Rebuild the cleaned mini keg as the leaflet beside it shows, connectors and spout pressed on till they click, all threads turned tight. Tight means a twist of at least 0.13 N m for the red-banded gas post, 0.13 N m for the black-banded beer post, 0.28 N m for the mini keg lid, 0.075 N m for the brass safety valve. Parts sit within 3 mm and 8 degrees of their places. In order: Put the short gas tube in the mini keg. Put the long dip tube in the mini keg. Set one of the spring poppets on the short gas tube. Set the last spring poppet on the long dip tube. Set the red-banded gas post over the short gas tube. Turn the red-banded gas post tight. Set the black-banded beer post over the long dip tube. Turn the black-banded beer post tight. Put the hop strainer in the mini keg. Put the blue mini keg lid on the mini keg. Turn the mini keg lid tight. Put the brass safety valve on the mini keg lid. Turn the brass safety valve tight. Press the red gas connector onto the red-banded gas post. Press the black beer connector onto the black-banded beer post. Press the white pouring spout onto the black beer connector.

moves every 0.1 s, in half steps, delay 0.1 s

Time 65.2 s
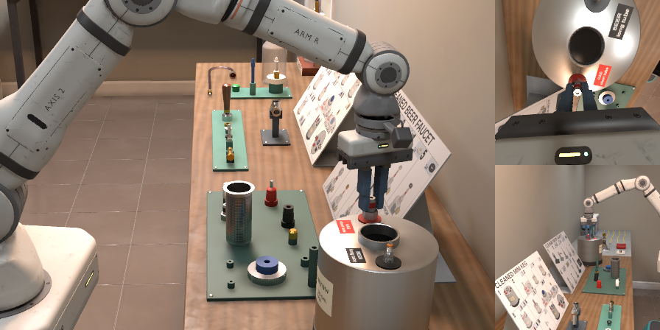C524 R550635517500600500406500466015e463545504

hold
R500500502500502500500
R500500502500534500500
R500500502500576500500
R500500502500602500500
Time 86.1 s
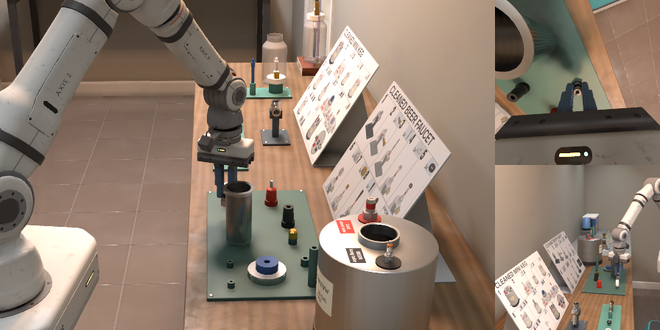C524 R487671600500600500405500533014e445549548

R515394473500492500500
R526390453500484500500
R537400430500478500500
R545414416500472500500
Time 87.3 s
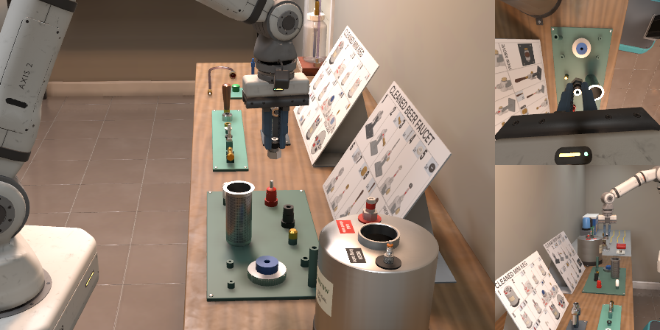C524 R513625553500600500402500480014e437531514

R562480388498464498500
R562482388498464500500
R564488385498464500500
R564492385500464500500
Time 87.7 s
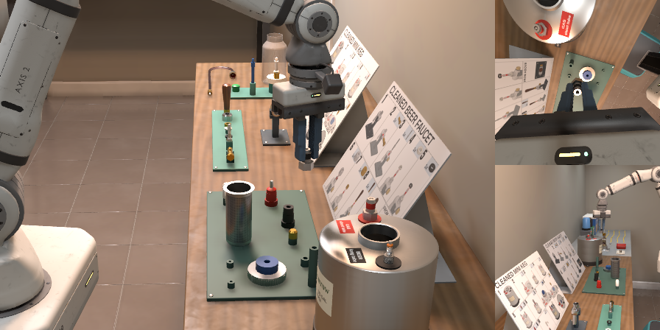C524 R526620530500600500410500456014e441532506

R562494386500464500500
R562498386498462498500
R564506385498462498500
R560512390498462500500
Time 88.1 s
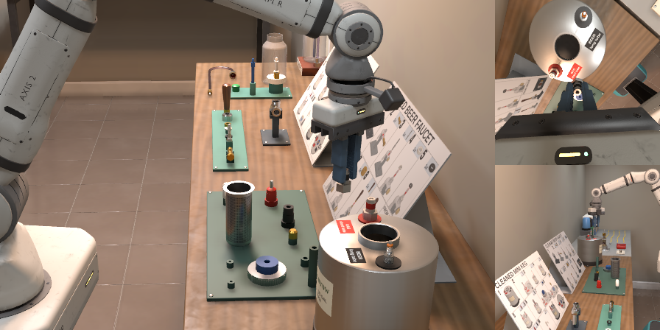C524 R539619506500600501425500434014e450536499

R552520402498466500500
R541524422498472500500
R526522453500484498500
R511516480
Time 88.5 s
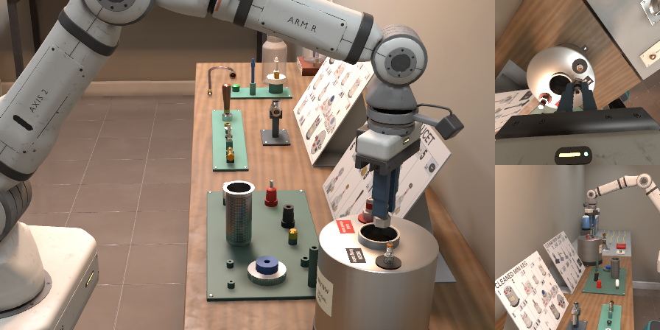C524 R550623485499600500444500417014e460542491

R502508496
hold
hold
R500508502
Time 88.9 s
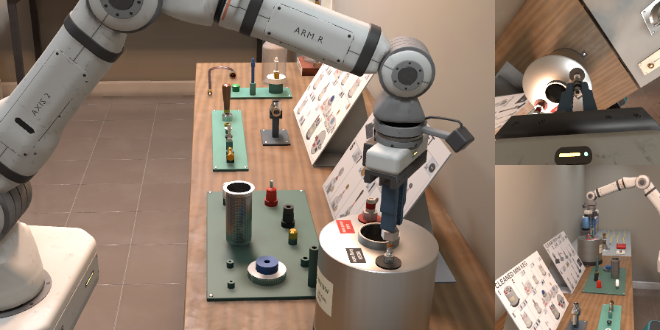C524 R552625483500600500445500416014e462543490

R502516502
R502522502
R500522500
R498520500
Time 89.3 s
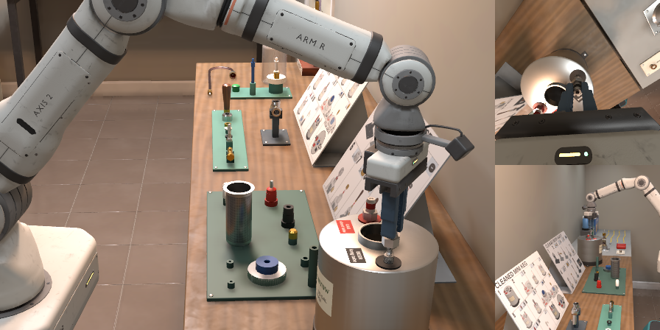C524 R552629483500600500445500416014e463544490

R500516500
R500510500
hold
hold
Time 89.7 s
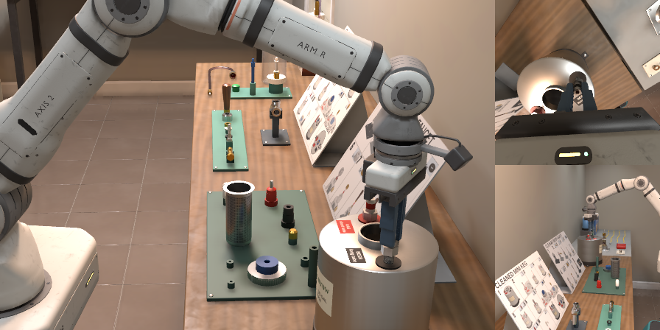C524 R552632483500600500445500416014e464545490

hold
R500500500
hold
R500500500
hold
R500502500
R500504500
R500508500
R500508500
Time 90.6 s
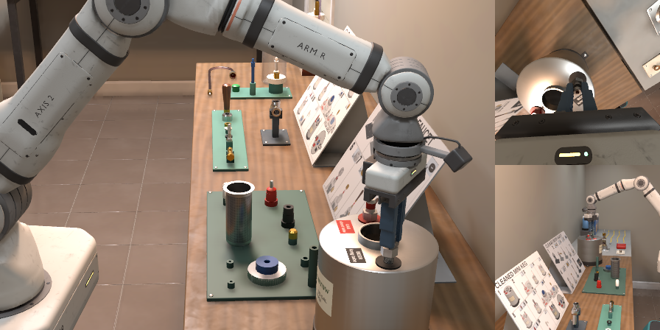C524 R552632483500600500445500416014e464545490

R500508500
R500506500
R500506500
hold
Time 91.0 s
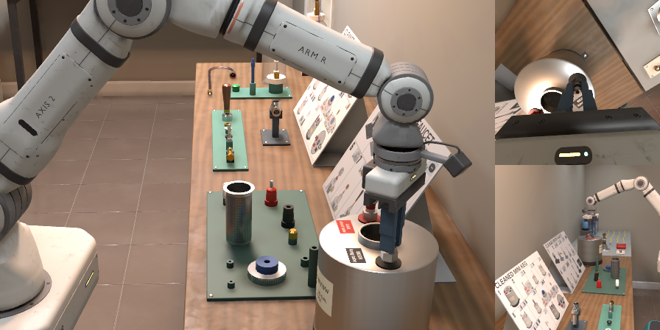C524 R552634483500600500445500416014e464545490

R500500500
hold
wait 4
R498500502500544500500
R498502502500588500500
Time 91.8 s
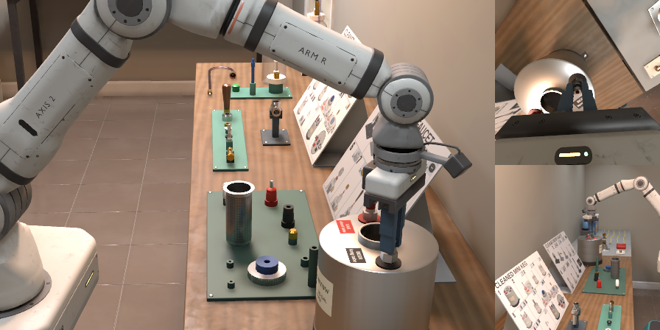C524 R552634483500600500443500418014e464546490

R500502502502606500500
R500502502502608500500
R500502502502610500500
R500502502502610500500
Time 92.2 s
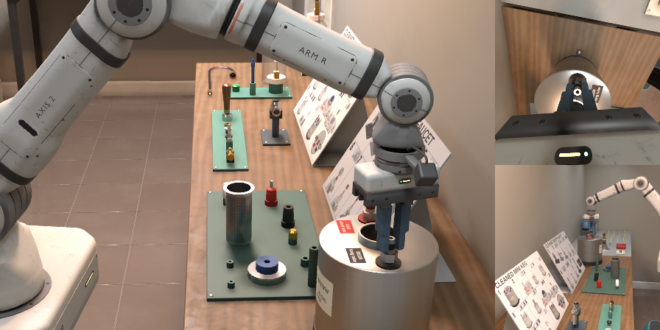C524 R552634483500600500402500480014e465546490

R500502502502610500500
R500502502502610498500
R500502502502610498500
R500502502502610500500
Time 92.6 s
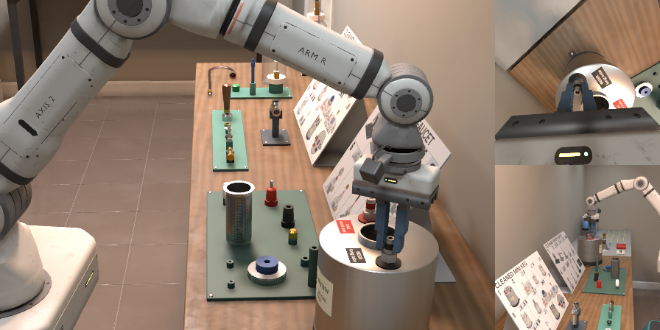C524 R552634483500600500417500556014e464545490

R502502502502608500500
R502502502502608500500
R502502502500610498500
R502502500500610498500
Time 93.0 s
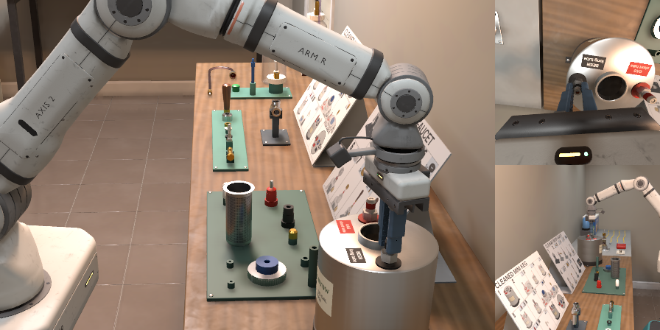C524 R552634483500600500481500598014e465546490

R502502500502610498500
R502502500502608500500
R502502500502608500500
R502502500502610498500
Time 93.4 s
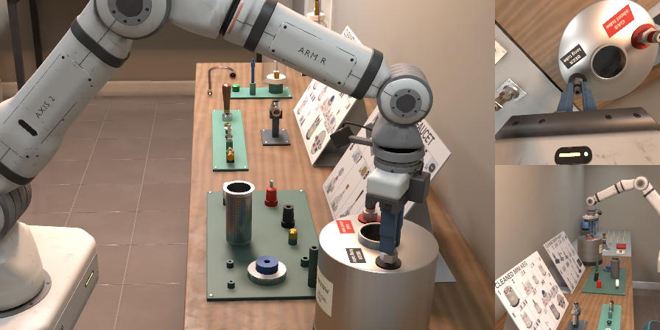C524 R552635483500600500556500583014e465546490

R502502500500610498500
R502502500502610498500
R500502500502608498500
R500502500502608500500
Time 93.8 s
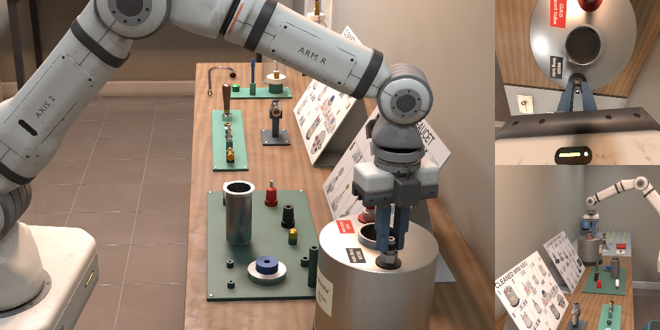C524 R552635483500600500598500518014e465546490

R500502500502610500500
R500502500500610498500
R500502500500610498500
R500502500502608500500
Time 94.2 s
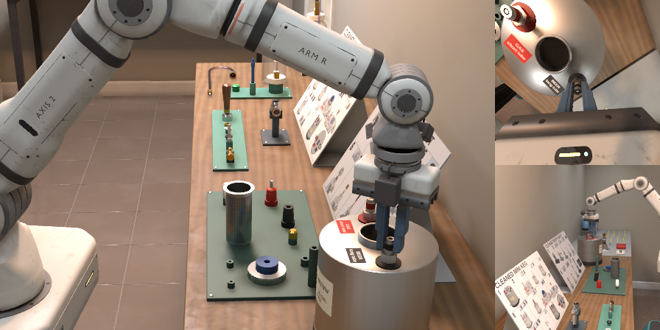C524 R552635483500600500582500443014e465546490

R500502500502608500500
R500502500500602498500
R500502500500566498500
R500502500500526500500
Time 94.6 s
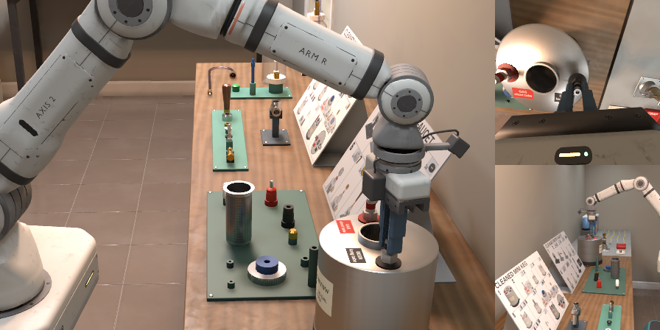C524 R552635483500600500522500402014e465546490

hold
hold
R500500500500500500500
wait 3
R500500500500500500510
R500500500500500500509
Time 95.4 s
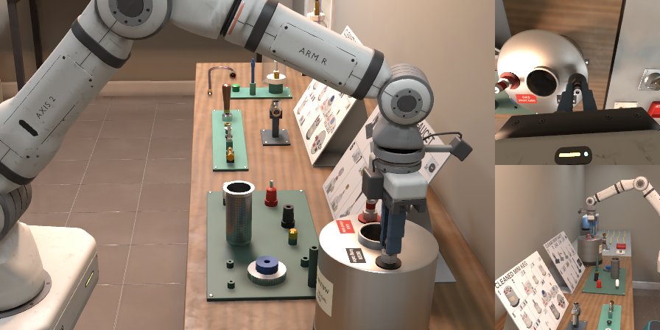C524 R552635483500600500517500401014e465546490

hold
hold
R500498500500496500500
R500500500500462500500
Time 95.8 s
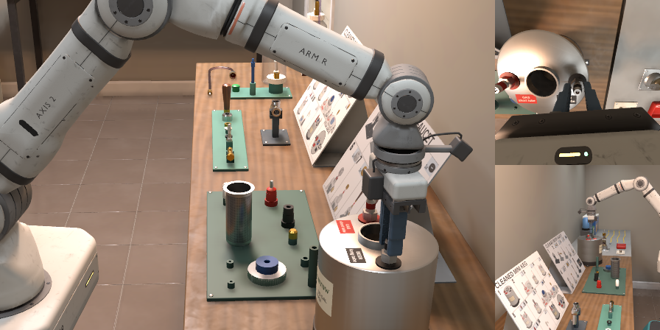C524 R552635483500600500517500401023e465546490

R498502500500422500500
R498502500500398500500
R498498500498390500500
R500498500498390500500
